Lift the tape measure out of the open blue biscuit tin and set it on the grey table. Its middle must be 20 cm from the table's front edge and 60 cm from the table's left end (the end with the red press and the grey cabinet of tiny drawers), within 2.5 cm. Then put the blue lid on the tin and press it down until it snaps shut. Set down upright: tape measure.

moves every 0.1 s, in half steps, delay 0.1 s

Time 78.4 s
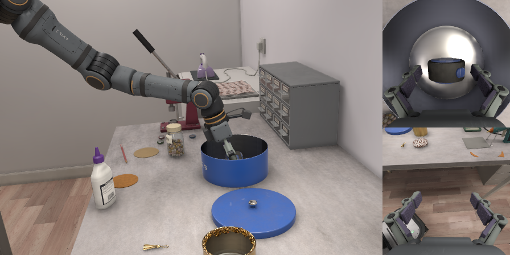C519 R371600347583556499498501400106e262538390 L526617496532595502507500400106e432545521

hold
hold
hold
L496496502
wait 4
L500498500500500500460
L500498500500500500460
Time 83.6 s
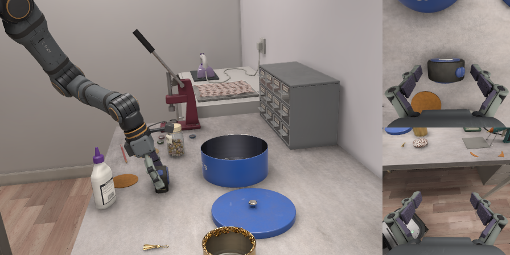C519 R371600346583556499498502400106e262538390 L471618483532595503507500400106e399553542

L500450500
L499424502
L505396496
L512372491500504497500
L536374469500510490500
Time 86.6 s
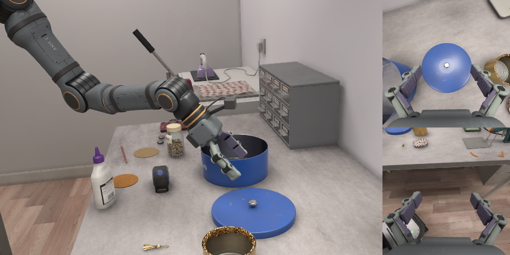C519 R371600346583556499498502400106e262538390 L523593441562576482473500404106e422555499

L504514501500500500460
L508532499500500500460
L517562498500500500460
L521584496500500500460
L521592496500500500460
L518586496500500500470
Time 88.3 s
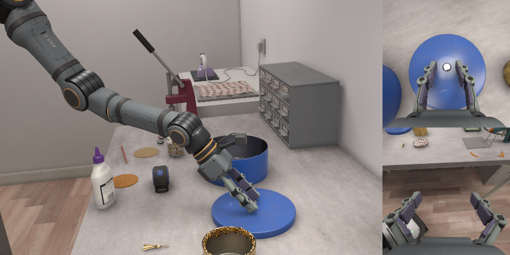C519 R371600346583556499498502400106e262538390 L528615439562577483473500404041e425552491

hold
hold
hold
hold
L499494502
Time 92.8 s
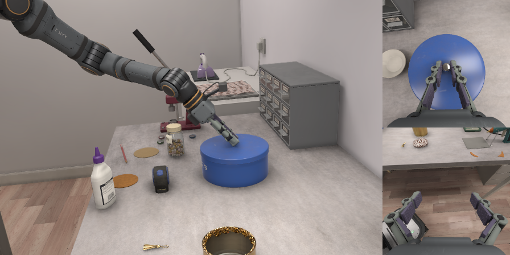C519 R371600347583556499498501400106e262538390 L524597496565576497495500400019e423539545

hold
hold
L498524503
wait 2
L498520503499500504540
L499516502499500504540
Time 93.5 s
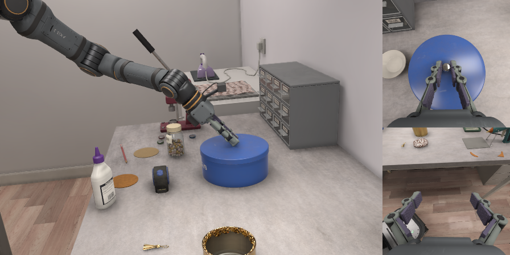C519 R371600346583556499498502400106e262538391 L524597496566575497495500400019e423540545

L499512502499500504540
L500506503499500504540
L499502504499500504540
L496494505
L495480504
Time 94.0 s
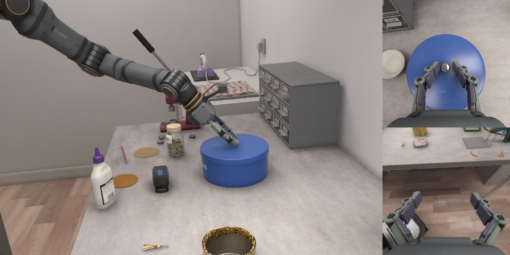C519 R371600346583556499498502400106e262538390 L525598496565576497495500400055e423539545

R496498502 L494464501
L486440492
L474422481
L458408466
L443402452
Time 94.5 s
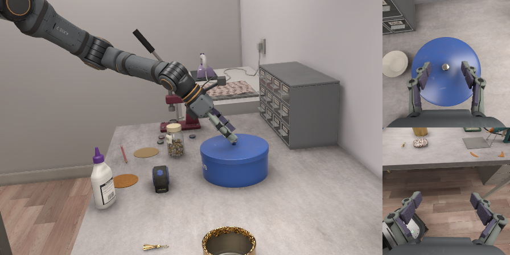C519 R371600347583556499498501400106e262538390 L523591495565576496495500400070e425534549

L437404448
L440412450
L450430460
L464450471
L478470483
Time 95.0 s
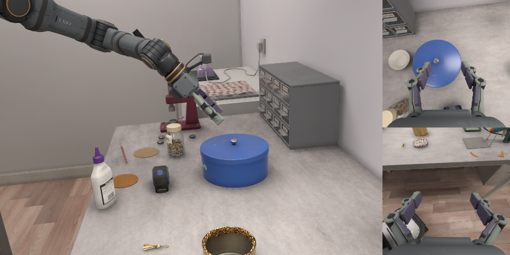C519 R371600346583556499498502400106e262538390 L513574486565576497495500400070e429521554

hold
L494492498
hold
hold
hold
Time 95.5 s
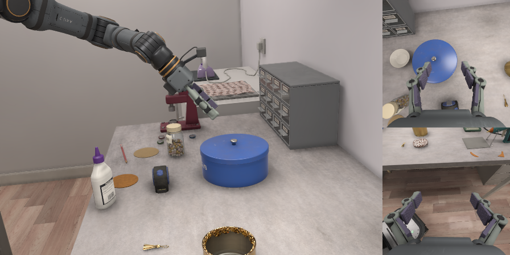C519 R371600347583556499498502400106e262538390 L511570484564576497495500400070e430519554

hold
hold
hold
hold
hold
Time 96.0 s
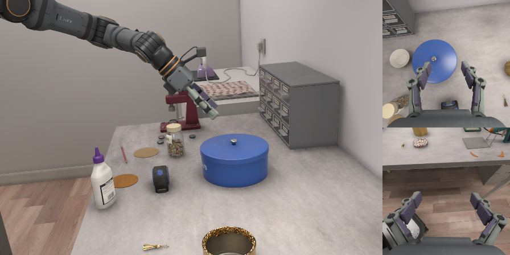C519 R371600347583556499498501400106e262538390 L511570484564576497495500400070e430519554

hold
hold
hold
hold
hold
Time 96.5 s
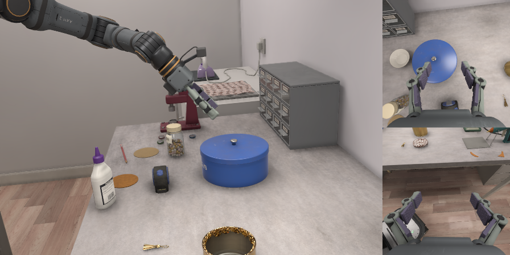C519 R371600347583556499498501400106e262538390 L511570484564576497495500400070e430519554

done
